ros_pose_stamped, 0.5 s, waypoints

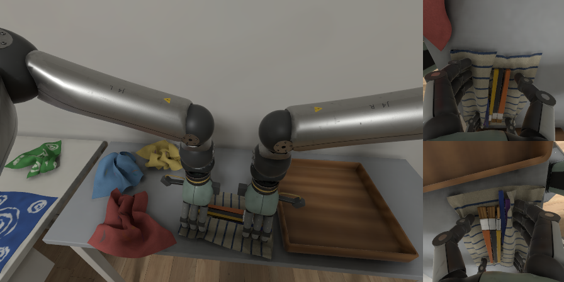R 435 -87 18, -3 0 -100, -99 14 3, 70, tips 0 -44 145, 23 44 147, 0 43 146, -23 44 146. L 448 68 18, -2 1 -100, 99 -15 -2, 78, tips 0 49 145, 23 -47 146, 0 -47 147, -23 -47 146. Base. Camera 137 8 552, 75 7 -65, 9 -100 0
right_pose: {position: {x: 0.4347, y: -0.0874, z: 0.0183}, orientation: {x: 0.656, y: -0.754, z: -0.009, w: 0.011}}
right_gripper: {position: 0.0701}
right_thumb: {thumb_x: 0.0000, thumb_y: -0.0444, thumb_z: 0.1449}
right_index: {index_x: 0.0230, index_y: 0.0439, index_z: 0.1466}
right_middle: {middle_x: 0.0000, middle_y: 0.0434, middle_z: 0.1465}
right_ring: {ring_x: -0.0230, ring_y: 0.0442, ring_z: 0.1464}
left_pose: {position: {x: 0.4476, y: 0.0681, z: 0.0179}, orientation: {x: -0.758, y: -0.652, z: 0.005, w: 0.010}}
left_gripper: {position: 0.0780}
left_thumb: {thumb_x: 0.0000, thumb_y: 0.0486, thumb_z: 0.1451}
left_index: {index_x: 0.0230, index_y: -0.0467, index_z: 0.1464}
left_middle: {middle_x: 0.0000, middle_y: -0.0472, middle_z: 0.1467}
left_ring: {ring_x: -0.0230, ring_y: -0.0471, ring_z: 0.1465}
base: {forward: 0.0000, left: 0.0000, turn_left: 0.000}

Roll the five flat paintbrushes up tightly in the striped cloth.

right_pose: {position: {x: 0.4684, y: -0.0883, z: 0.0143}, orientation: {x: 0.678, y: -0.735, z: -0.014, w: 0.018}}
right_gripper: {position: 0.0721}
right_thumb: {thumb_x: 0.0000, thumb_y: -0.0459, thumb_z: 0.1452}
right_index: {index_x: 0.0230, index_y: 0.0436, index_z: 0.1474}
right_middle: {middle_x: 0.0000, middle_y: 0.0430, middle_z: 0.1467}
right_ring: {ring_x: -0.0230, ring_y: 0.0441, ring_z: 0.1469}
left_pose: {position: {x: 0.4741, y: 0.0683, z: 0.0154}, orientation: {x: -0.740, y: -0.672, z: 0.007, w: 0.015}}
left_gripper: {position: 0.0787}
left_thumb: {thumb_x: 0.0000, thumb_y: 0.0496, thumb_z: 0.1457}
left_index: {index_x: 0.0230, index_y: -0.0470, index_z: 0.1464}
left_ring: {ring_x: -0.0230, ring_y: -0.0478, ring_z: 0.1462}
base: {forward: 0.0002, left: 0.0000, turn_left: 0.000}
